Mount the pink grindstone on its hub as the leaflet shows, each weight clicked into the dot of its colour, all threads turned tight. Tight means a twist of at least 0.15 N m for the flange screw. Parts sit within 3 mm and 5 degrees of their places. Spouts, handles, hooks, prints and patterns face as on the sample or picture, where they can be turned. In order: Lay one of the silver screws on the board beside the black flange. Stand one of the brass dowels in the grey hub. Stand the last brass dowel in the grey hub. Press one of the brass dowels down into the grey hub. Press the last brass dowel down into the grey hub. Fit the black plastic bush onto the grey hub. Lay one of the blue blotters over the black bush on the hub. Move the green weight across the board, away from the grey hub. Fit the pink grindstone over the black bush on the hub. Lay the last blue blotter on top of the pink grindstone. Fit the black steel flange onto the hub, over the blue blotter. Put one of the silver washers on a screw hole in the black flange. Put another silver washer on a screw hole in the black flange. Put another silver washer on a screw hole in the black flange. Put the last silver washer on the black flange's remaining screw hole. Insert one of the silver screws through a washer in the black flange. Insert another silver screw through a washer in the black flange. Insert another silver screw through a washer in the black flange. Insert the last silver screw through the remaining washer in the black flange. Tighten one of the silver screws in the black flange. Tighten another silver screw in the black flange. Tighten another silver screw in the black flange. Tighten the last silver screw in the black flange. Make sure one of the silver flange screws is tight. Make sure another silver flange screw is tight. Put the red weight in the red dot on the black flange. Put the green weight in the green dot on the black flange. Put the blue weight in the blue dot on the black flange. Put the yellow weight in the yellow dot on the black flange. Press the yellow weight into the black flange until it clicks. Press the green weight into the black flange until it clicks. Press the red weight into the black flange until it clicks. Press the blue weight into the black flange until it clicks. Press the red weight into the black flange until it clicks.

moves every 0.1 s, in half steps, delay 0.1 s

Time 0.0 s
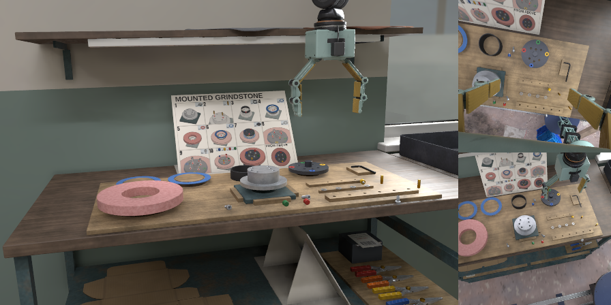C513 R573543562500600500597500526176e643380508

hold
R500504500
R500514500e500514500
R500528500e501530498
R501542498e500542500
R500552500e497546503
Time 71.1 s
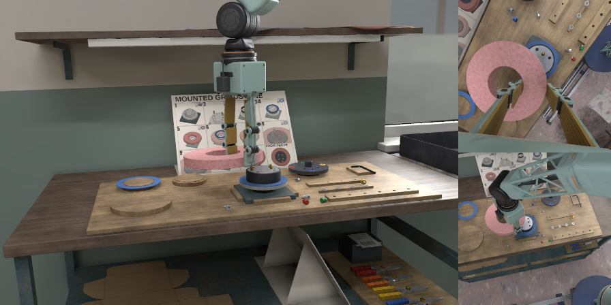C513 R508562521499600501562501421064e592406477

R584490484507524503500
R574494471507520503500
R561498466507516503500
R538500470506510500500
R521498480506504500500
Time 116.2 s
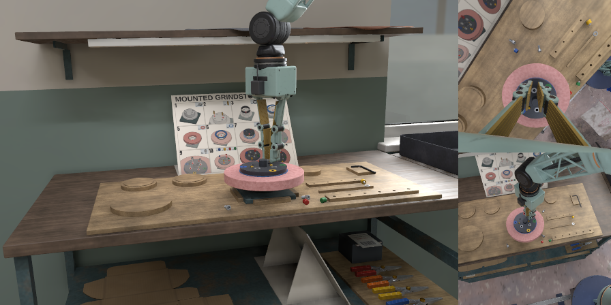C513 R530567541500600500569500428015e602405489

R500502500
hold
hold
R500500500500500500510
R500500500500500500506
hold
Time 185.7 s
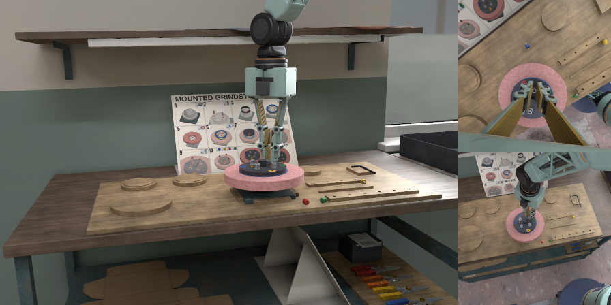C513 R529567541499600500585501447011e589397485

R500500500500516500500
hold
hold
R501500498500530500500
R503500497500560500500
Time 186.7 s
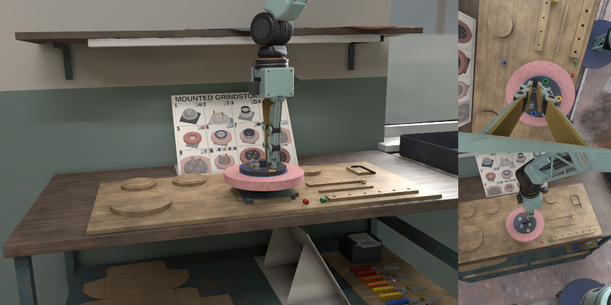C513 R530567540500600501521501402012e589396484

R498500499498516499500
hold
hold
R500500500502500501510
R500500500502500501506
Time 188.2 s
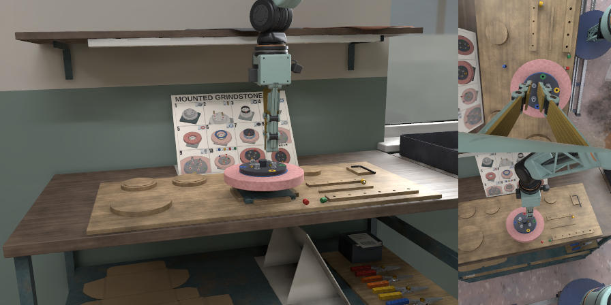C513 R529557539499600500519501402018e593393479

R480494501500418500500
R478502502500416500500
R478502500500416500500
R480500501500416500500
R478498500500416500500
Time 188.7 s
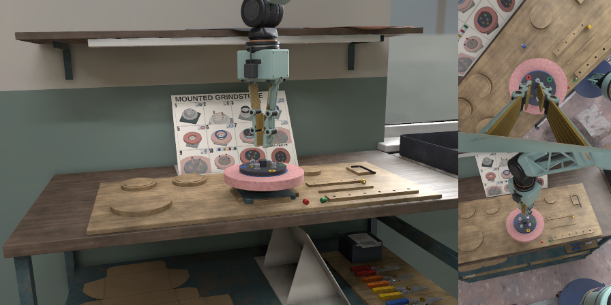C513 R524555539500600500580500440018e591394479

R479500498500416500500
R479502498499416502500
R480502501499416502500
R480502501500416500500
R478502500500416500500
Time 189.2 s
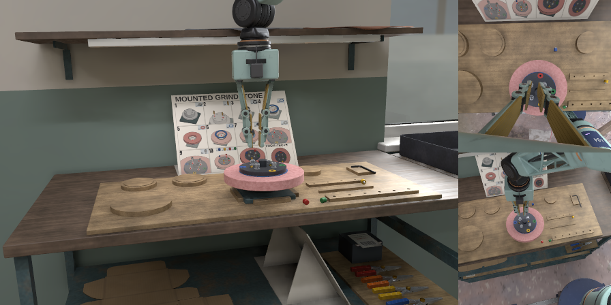C513 R519555539500600499599500515018e587396480

R480508501499416502500
R482522502499424502500
R483536500501434503500
R487546499502452501500
R494544498500472500500
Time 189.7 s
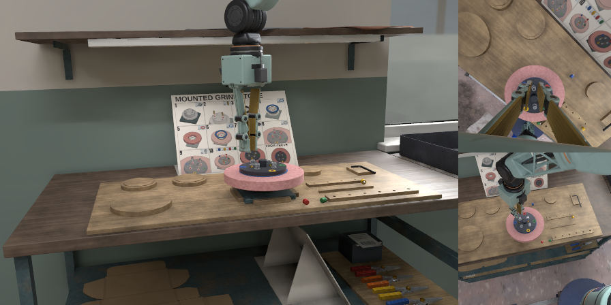C513 R513560539500600499563500578018e583399482

R496530499500488500500
R500518500
hold
hold
hold
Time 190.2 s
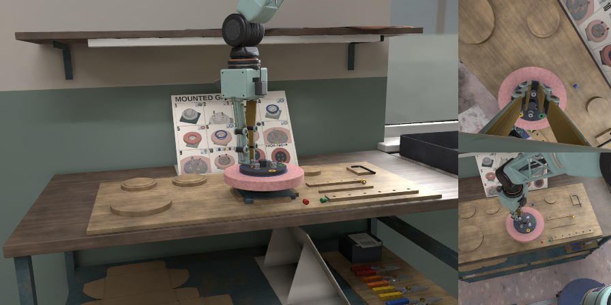C513 R513567539501600500552500585018e579402484

hold
R495500496
R496500488
R514500480
R537500476
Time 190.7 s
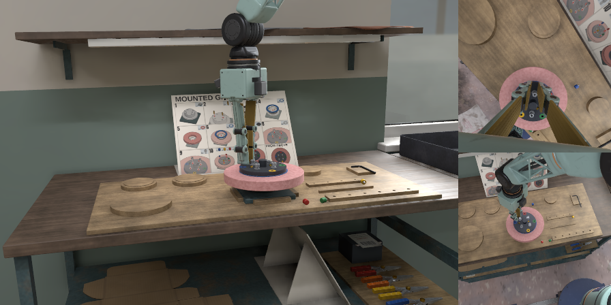C513 R512567538501600500552500585019e579402484

R540500486
R524502505498500499500
R490500524
R468500526
R464500514
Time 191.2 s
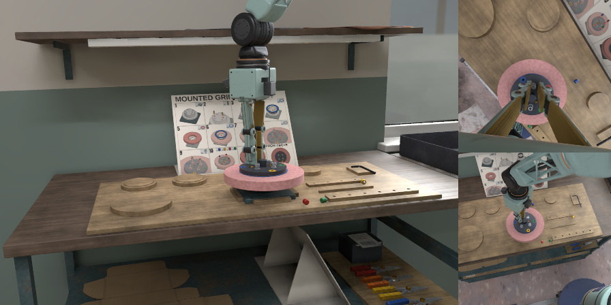C513 R517567537500600500552500585019e582400483

R480500492
R510498474
R534500475
R537500487
R524502505
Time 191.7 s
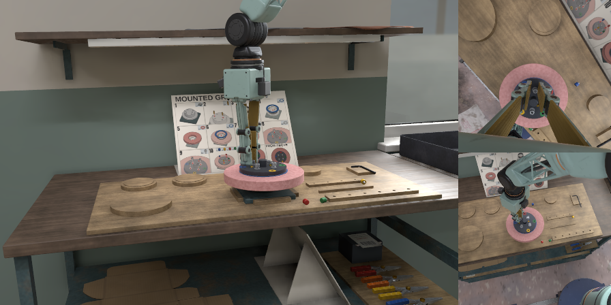C513 R514567537500600500552499585019e581400482

R490502524
R468500526
R464500514
R482500491
R510500476
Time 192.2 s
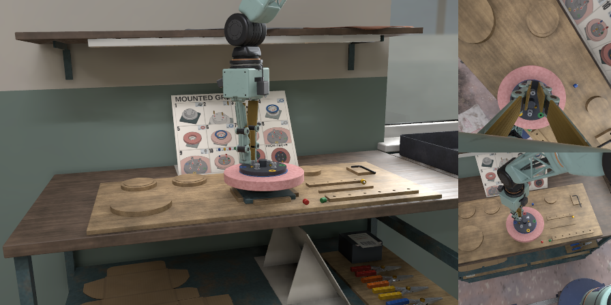C513 R513567539500600499552501585018e579402485

R532500474
R536500486
R523502507
R490502526
R468500526
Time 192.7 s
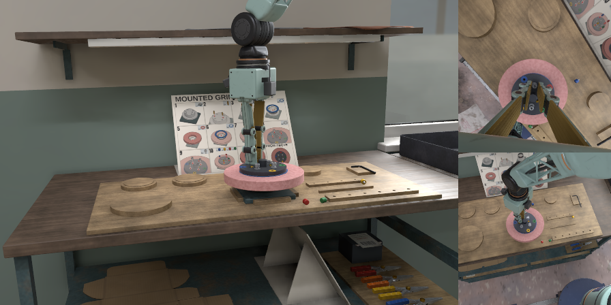C513 R518567537500600500552500585019e582399482

R464500514
R482500491
R510500476
R532500474
R537500487
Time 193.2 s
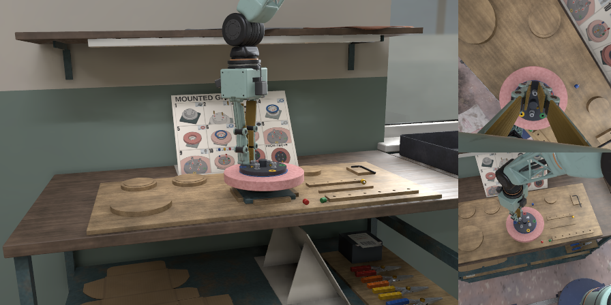C513 R513567538500600500552500585019e580401483

R521502506
R490502524
R468500526
R464502514
R481502493
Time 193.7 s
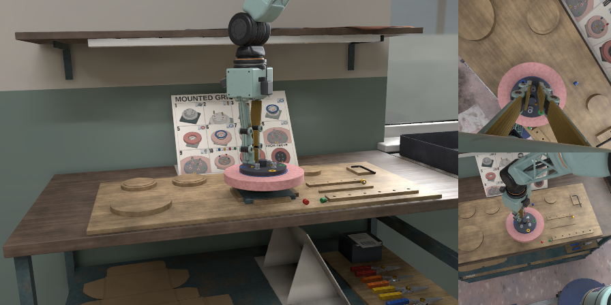C513 R515567539500600499552501585019e580401484

R510500476
R532498474
R536498486
R524502505
R490504524
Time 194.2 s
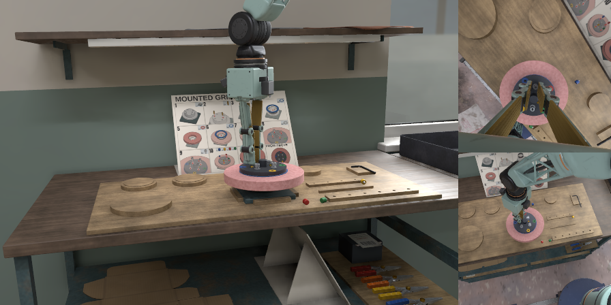C513 R517566536500600501552500585018e582399482

R468500526
R464500514
R481500493
R510502476
R532500474
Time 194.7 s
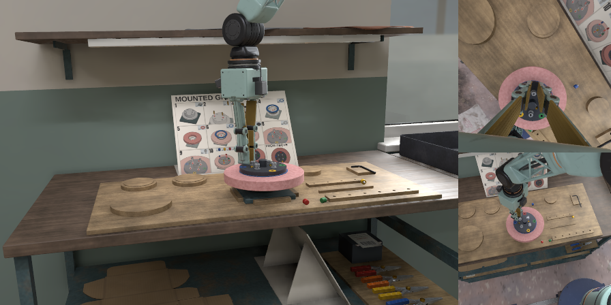C513 R512567538501600499552500585018e579402484

R537500487
R524502505
R490500524
R467500528
R472504523
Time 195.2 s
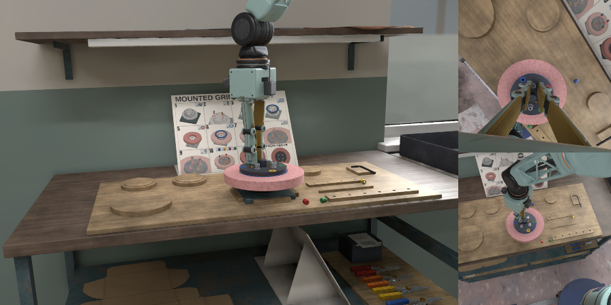C513 R517566537500600500552500585019e582400483

R489504513
hold
hold
hold
R495500491
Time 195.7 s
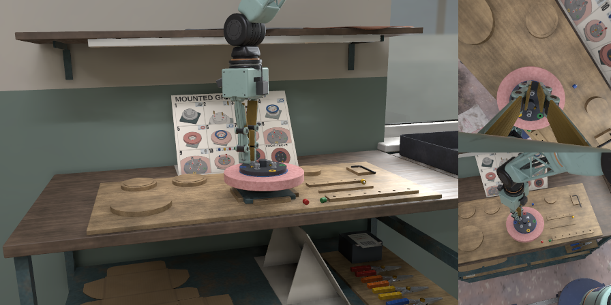C513 R513567540500600499552501585019e579402485

R492500482
R511500472
R534500475
R538502485
R520502510
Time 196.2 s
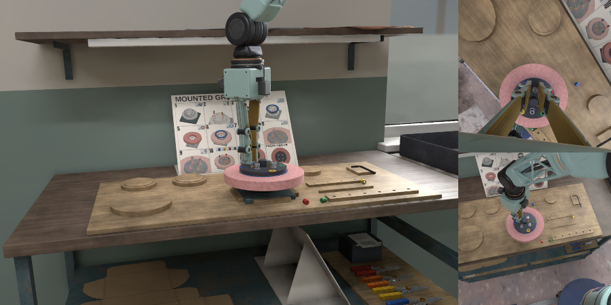C513 R516567536500600501552499585019e581400482

R490500526
R468500526
R464500514
R480500492
R510502476
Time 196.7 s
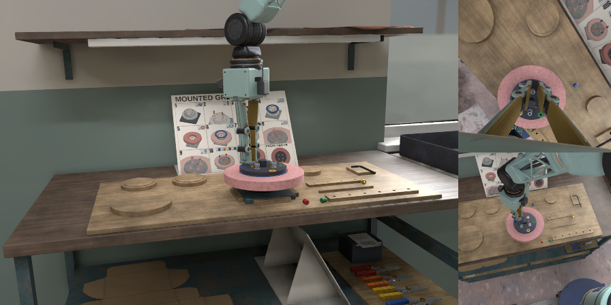C513 R513567539501600499552501585018e579402485

R534500475
R537502487
R518502509
R490500526
R468500526
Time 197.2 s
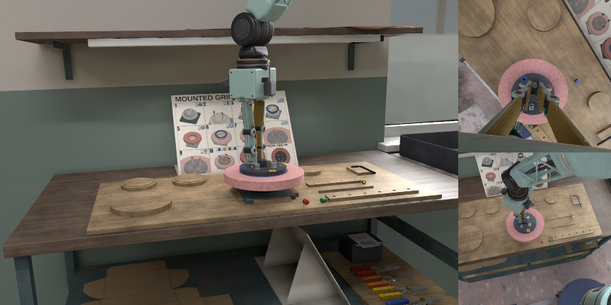C513 R518567537500600500552500585018e582399483

R464502514
R480502492
R510502476
R532500474
R537502487
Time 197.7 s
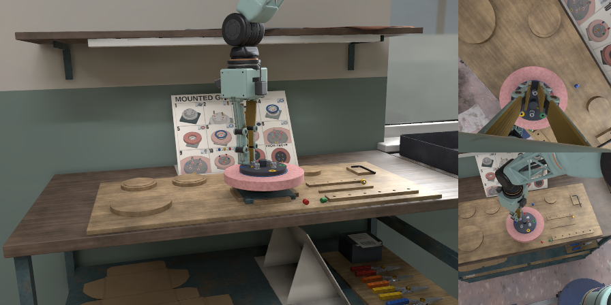C513 R513567538501600500552500585019e579401483

R520502508
R490500524
R466500525
R465504512
R480502492
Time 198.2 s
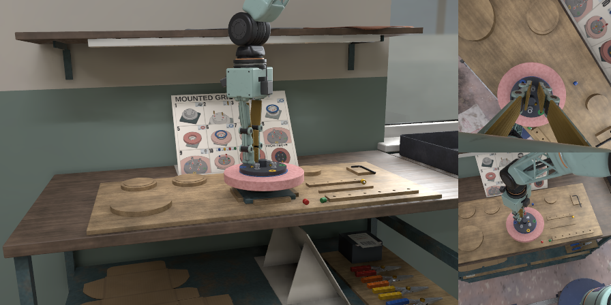C513 R515567539500600500552500585019e580401484

R510500476
R534498475
R537502487
R520502508
R490500526
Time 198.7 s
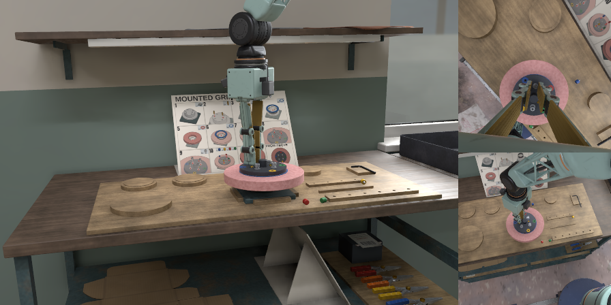C513 R517567536500600501552500585018e582399482

R468500526498494499500
R475502509500466500500
R496502488502434501500
R505502483502418501500
R503502488502416501500
